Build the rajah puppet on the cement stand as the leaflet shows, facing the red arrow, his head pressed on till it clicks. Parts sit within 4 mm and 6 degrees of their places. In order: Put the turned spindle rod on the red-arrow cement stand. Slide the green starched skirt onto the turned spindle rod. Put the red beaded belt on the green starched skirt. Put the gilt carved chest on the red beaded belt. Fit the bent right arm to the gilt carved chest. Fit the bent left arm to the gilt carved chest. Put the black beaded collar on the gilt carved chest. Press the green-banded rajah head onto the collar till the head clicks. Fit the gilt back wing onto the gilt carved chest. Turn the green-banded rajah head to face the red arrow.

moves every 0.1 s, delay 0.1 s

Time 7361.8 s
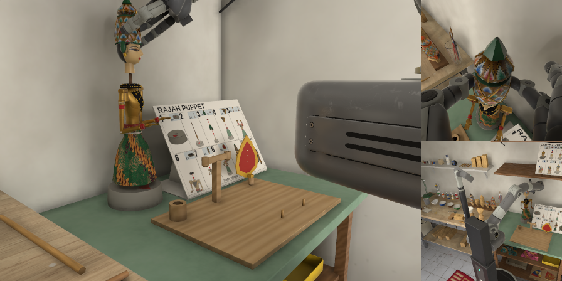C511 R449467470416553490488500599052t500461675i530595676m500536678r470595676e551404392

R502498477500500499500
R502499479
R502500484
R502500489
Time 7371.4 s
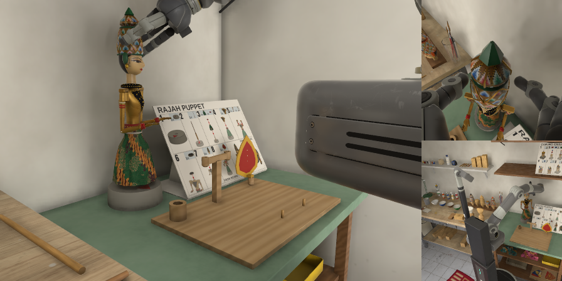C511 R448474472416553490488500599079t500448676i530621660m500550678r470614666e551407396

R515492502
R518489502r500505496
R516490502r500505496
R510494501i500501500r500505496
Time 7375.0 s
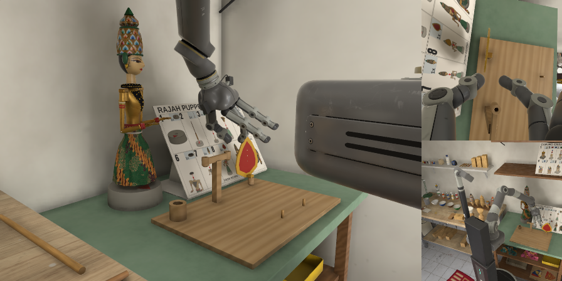C511 R516541483540586530575488435023t500476676i530624658m500522678r470625656e497428379

hold
hold
hold
R502504502
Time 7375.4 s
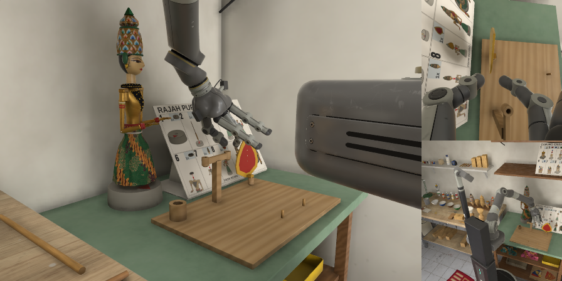C511 R514544484543584532572489431023t500476676i530624658m500522678r470625656e493434378

R505508504
R508515506
R510520508
R511522509
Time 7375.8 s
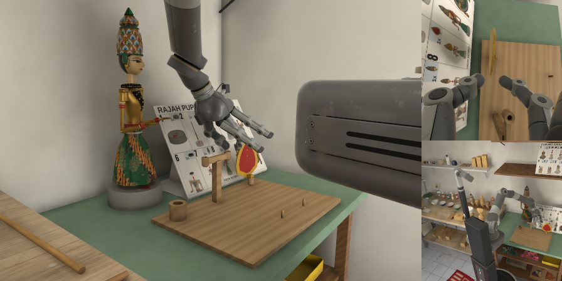C511 R517549486543584532572489431023t500476676i530624658m500522678r470625656e494438382

R511521509
R509516506
R506510504
R503505502
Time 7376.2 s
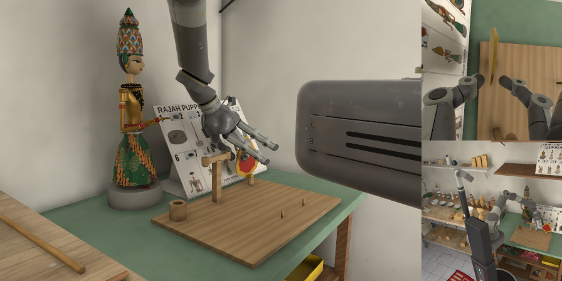C511 R521556489544584532572489431023t500476676i530624658m500522678r470625656e495442386

hold
hold
Rt500504500m500497500
Rt500505500m500496500
hold
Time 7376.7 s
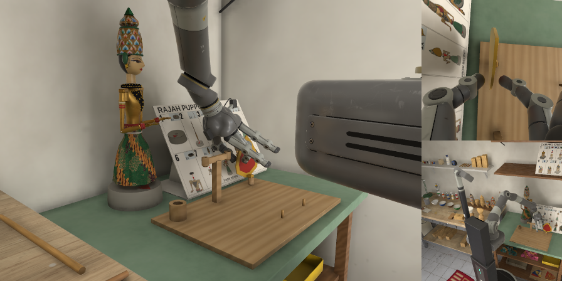C511 R522558490543584532572489431022t500476676i530624658m500522678r470625656e495443386

Rt500505500m500496500
Rt500505500m500496500
Rt500505500m500496500
Rt500505500m500496500
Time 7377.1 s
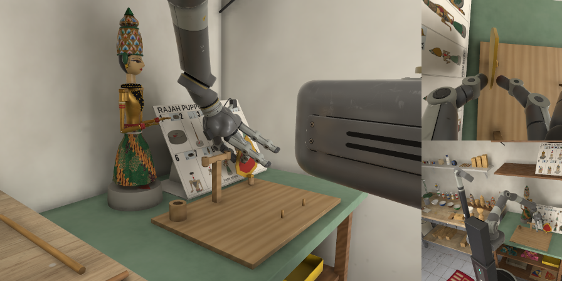C511 R522558490543584532572489431010t500483676i530624658m500517678r470625656e495443386

Rt500505500m500496500
Rt500505500m500496500
Rt500505500m500496500
Rt500501500m500499500
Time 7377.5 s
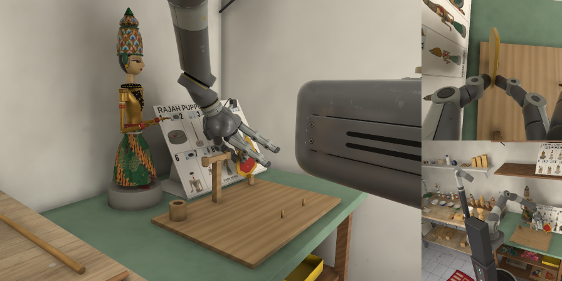C511 R522558490543584532572489431002t500488676i530624658m500513678r470625656e495443386

Rt500507497i500499501m500488495r500496503
Rt500514493i500495504m500477488r500493506
Rt500519489i500491507m500470483r500493506
Ri500492507m500471484r500492506
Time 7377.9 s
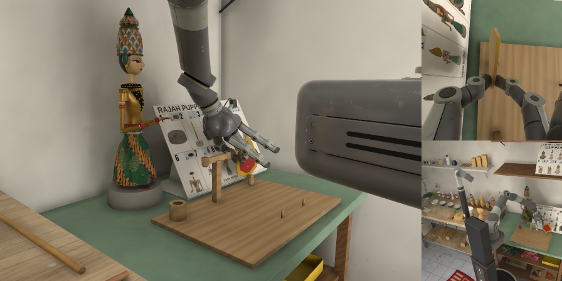C511 R522558490543584532572489431000t500489676i530622659m500511677r470622659e495443386

Rt500519490i500492506m500471484r500492506
Ri500492506r500492506
Rt500518491i500492505r500492505
Ri500492505r500492505
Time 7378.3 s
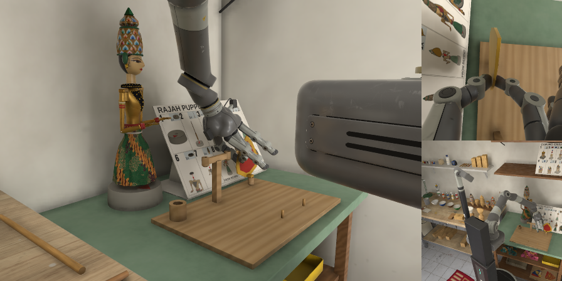C511 R522558490543584532572489431000t500490675i530612667m500511677r470612666e495443386

Ri500494504r500492505
R499498500i500494504r500492505
R499494500i500496502r500492504
R499488500i500499500r500494503
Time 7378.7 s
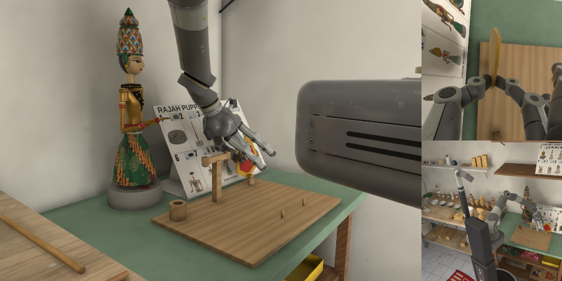C511 R521557490543584532572489431000t500490675i530604673m500511677r470603672e495443386

R500482498i500500499r500495502
R501475492500499500500i500498501r500496502
R502470486500498500500i500496502
R502468474500496500500i500495502
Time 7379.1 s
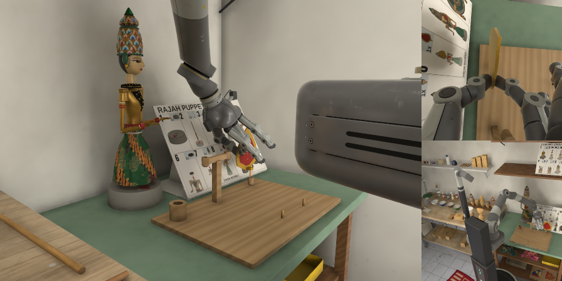C511 R521548488543584533573489432000t500490675i530601674m500511677r470595676e496434381

R501468465500495500500e503458467
R496467460500494500500i500497501
R491467459500494500500
R486469460500495500500
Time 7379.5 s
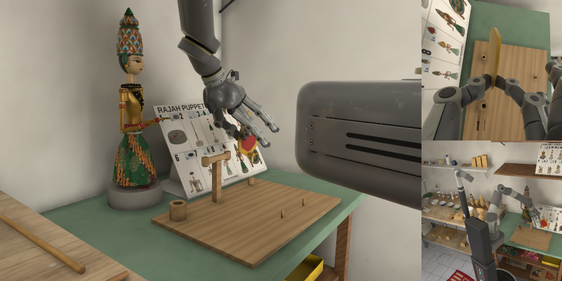C511 R521535474539584536578490438000t500490675i530596676m500511677r470594677e497419369

R482470461500496500500
R478471462500496499500
R475472463500496499500
R472473465500496499500e510480464
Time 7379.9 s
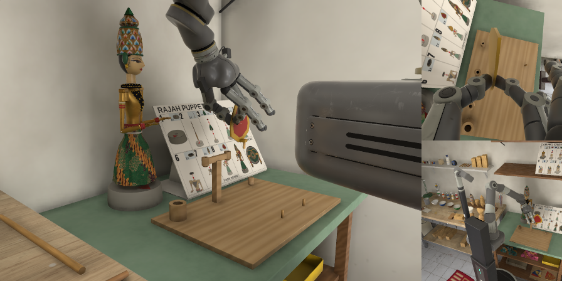C511 R511520455535584541583492445000t500490675i530596676m500511677r470594677e500403345

R470473466499496500500e512482467
R468473468499496500500e511486468
R466475468500495500500e510488471
R464476470500495500500e509491474
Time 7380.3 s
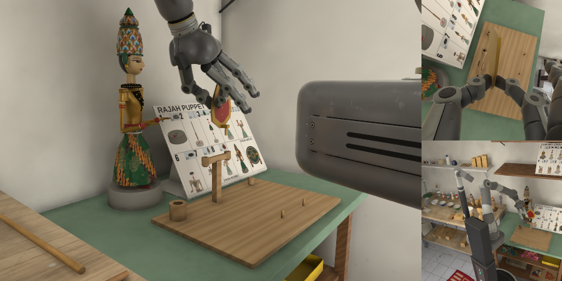C511 R500510442532585542587492451000t500490675i530595676m500511677r470594677e504397334

R463476473500496499500e507494478
R461477476500496499500
R459478478500495500500
R457478481500495501500
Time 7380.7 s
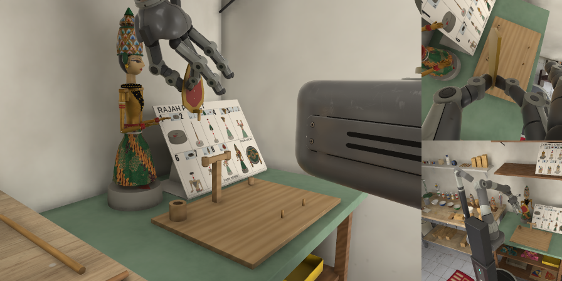C511 R481498428528584545590492458000t500490675i530595676m500511677r470594677e508394322

R455479485500495501500
R452482492500494500500
R451484498500493500500
R452487507500493501500
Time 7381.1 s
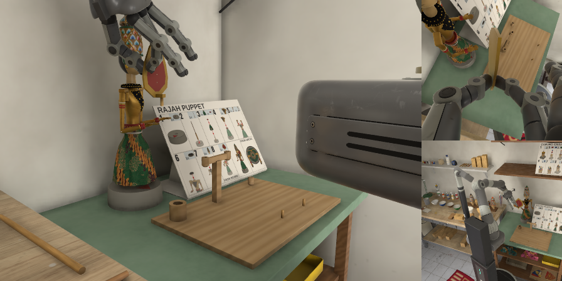C511 R460489423524585548594493466000t500490675i530595676m500511677r470594677e504397321

R454490516500494501500
R457495526500494501500
R461500534501493501500
R469503540501494501500
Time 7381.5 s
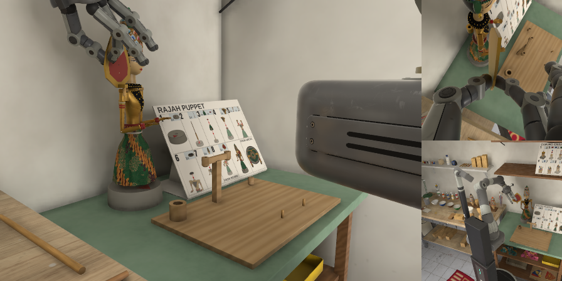C511 R442485430520585549596493474000t500490675i530595676m500511677r470594677e496404327

R476504540500495502500
R483504533500496502500
R490503522501497502500
R495501511
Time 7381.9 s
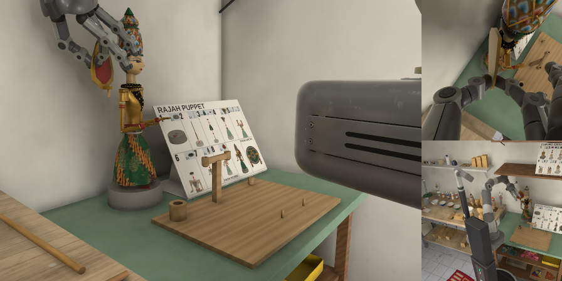C511 R430487446516585550598493481000t500490675i530595676m500511677r470594677e488415341

hold
hold
hold
hold
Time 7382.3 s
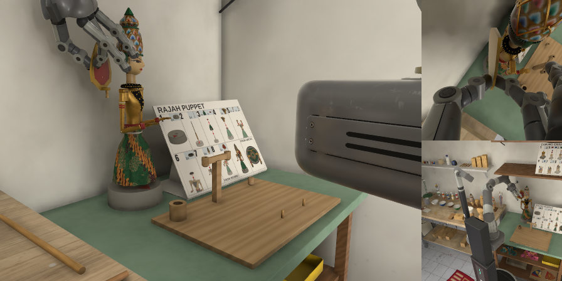C511 R429487449514585551598495482000t500490675i530595676m500511677r470594677e488416343

R499500503
R496500506
R494500509
R493500511
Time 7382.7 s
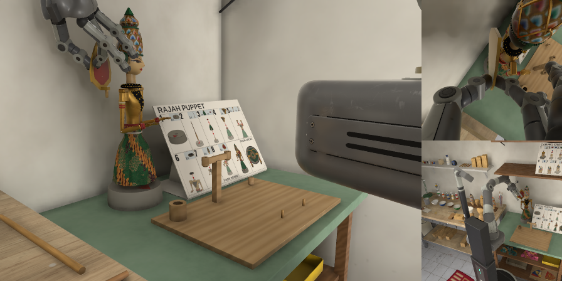C511 R428487450514585552598495482000t500490675i530595676m500511677r470594677e487417344

R493500510
R496500507
R498500503
hold
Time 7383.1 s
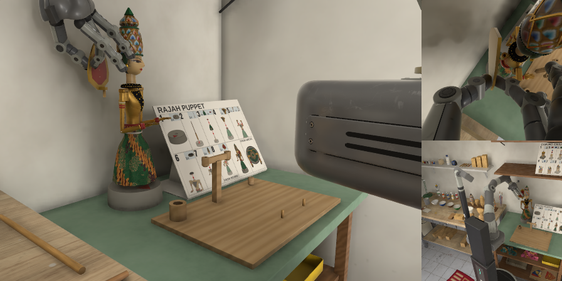C511 R426487454514585551598495482000t500490675i530595676m500511677r470594677e486421349

hold
hold
R505499506500500499500
R510499512500501498500
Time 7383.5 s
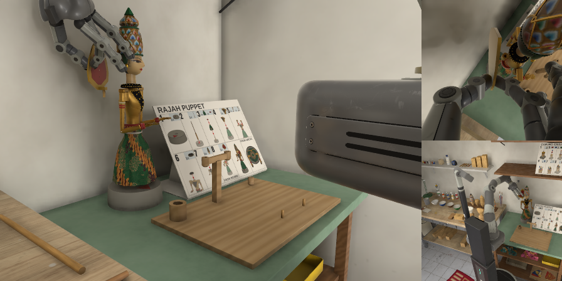C511 R426487455514584552598494482000t500490675i530595676m500511677r470594677e486421350

R515501516499502498500
R517502516499502498500
R515504510500501499500
R510506503
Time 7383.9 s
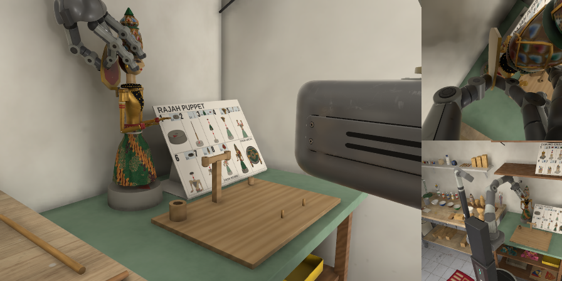C511 R432488461518585550598491480000t500490675i530595676m500511677r470594677e486422353

R504505499
R501503500
R500502500
R500501500
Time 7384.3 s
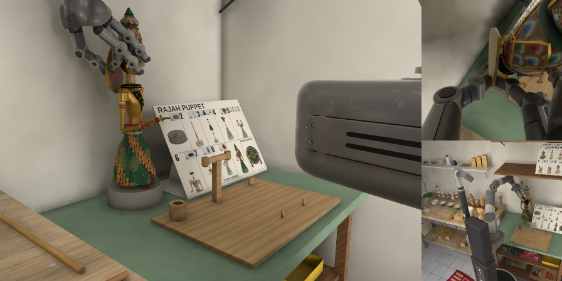C511 R434490461518584550598492480000t500490675i530595676m500511677r470594677e487421352

hold
hold
hold
hold
R500502500500500499500
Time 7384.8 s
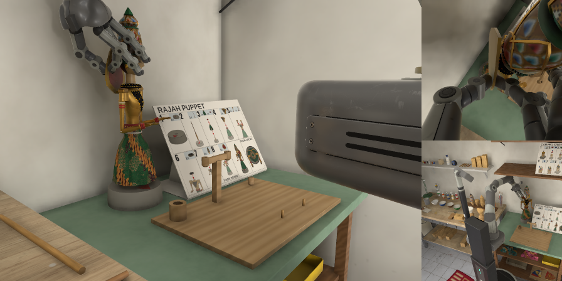C511 R434490461518584550598492480000t500490675i530595676m500511677r470594677e487421352

R499504500500500498500
R498507500500501497500
R498508500500501497500
R498506500500500498500
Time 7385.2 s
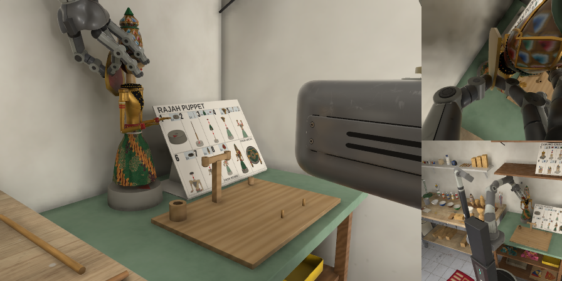C511 R433492461521584550597488479000t500490675i530595676m500511677r470594677e485424353

R500503501
hold
R500500500
hold
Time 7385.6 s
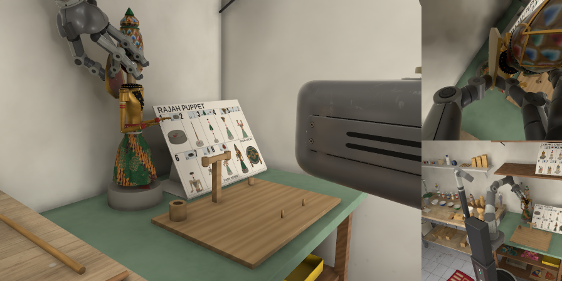C511 R433494461522584550597487479000t500490675i530595676m500511677r470594677e485426354

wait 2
Rt500509496m500484493
Rt500499500m500499500
Rt500498500m500501500
Rt500498500m500503500
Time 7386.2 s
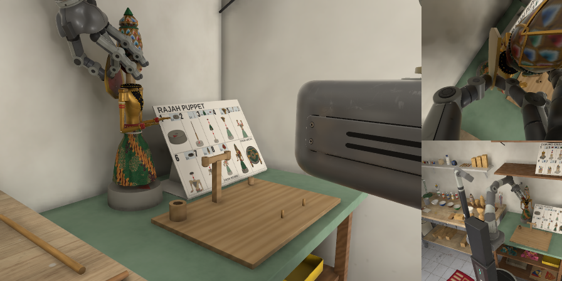C511 R433494461522584550597487479000t500488675i530595676m500512678r470594677e485426354

Rt500497499m500503499
Rt500491500i500508496m500508500r500509496
Rt500489500i500518490m500509500r500517491
Ri500520488m500507501r500523486
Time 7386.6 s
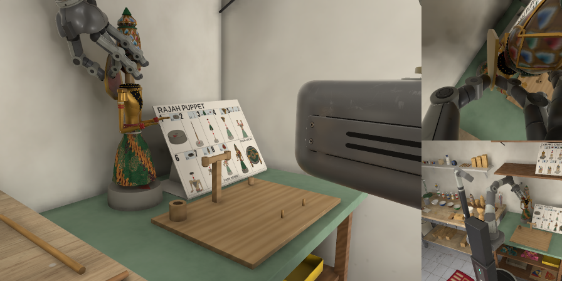C511 R433494461522584550597487479007t500485675i530597675m500515677r470596676e485426354

Rt500494501i500518488r500519487
Ri500513490r500512491
R500498498r500507494
R499493495i500505496r500505496
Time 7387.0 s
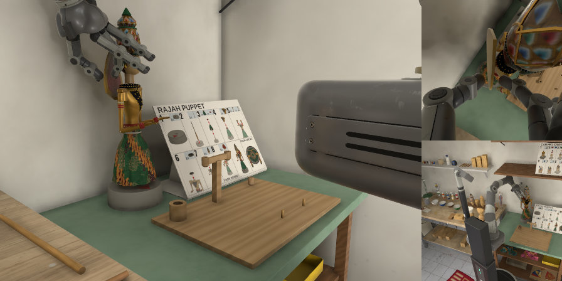C511 R433494461522584550597487479023t500476676i530619661m500522678r470620661e485426354

R498485491
R497477486i500501499
R497477486
R498482490r500502498
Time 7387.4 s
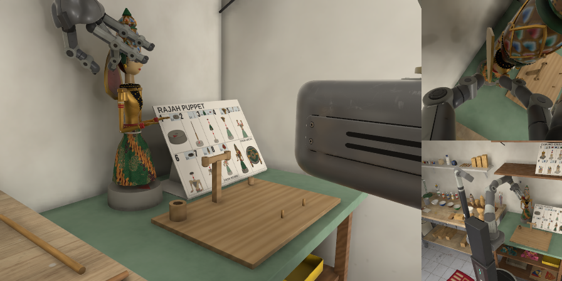C511 R432488457521584550597487480023t500476676i530625657m500522678r470623658e485423351

R499490495i500503497
hold
R500499500
R500500500
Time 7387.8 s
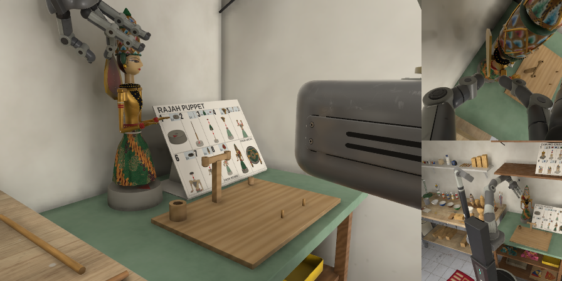C511 R431482454522584550597487479023t500476676i530621660m500522678r470623659e486421349

hold
R502499500501499500500t500492500m500508500
R504496500502497501500t500483500i500504496m500517500
R508491499504494503500t500476500m500524500
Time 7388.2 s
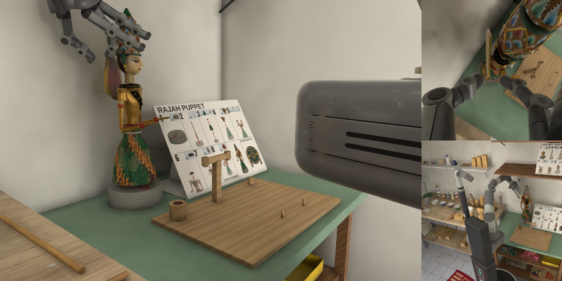C511 R432482454521583551597488481030t500472676i530622660m500526678r470623659e486420349

R513488498506490505500t500478500m500522500
R516486498508488505500i500503497m500514500
R517485498509488505500
R516486498510488505500
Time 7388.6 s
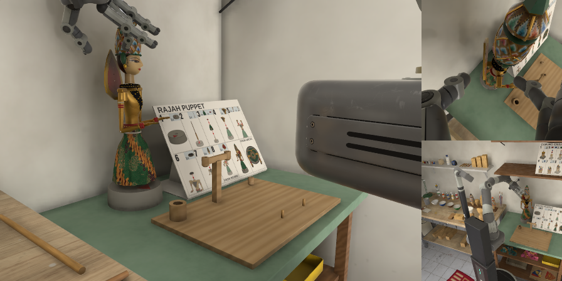C511 R438476454505577563600496497077t500449676i530621660m500550678r470623659e497403336

R516487498511488505500
R517487498512488504500i500503497
R517488499512489504500
R516490499512489504500
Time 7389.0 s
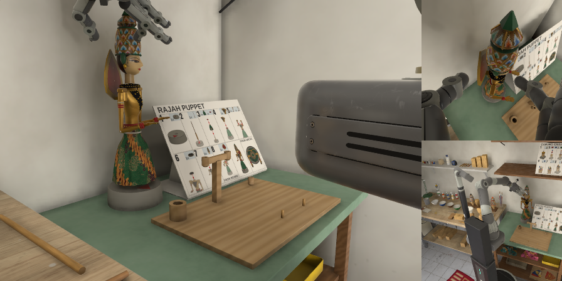C511 R444471453489567574599501514079t500448676i530620661m500550678r470623659e506395328

R516491499513489503500i500503497
R516492499513490503500
R514492499513491503500i500503497
R512493499512493502500i500503497
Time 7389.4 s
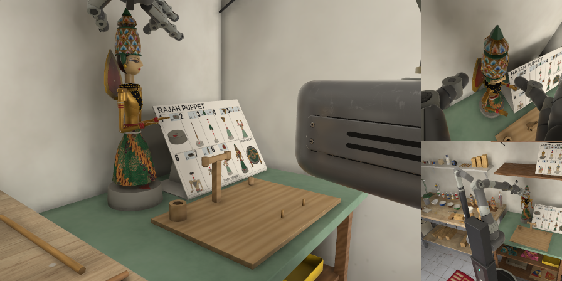C511 R452466453471549582595502532079t500448676i530619662m500550678r470623659e510393314

R509494499509496501500i500506494
R505496500505498501500
hold
R501500502501500500500
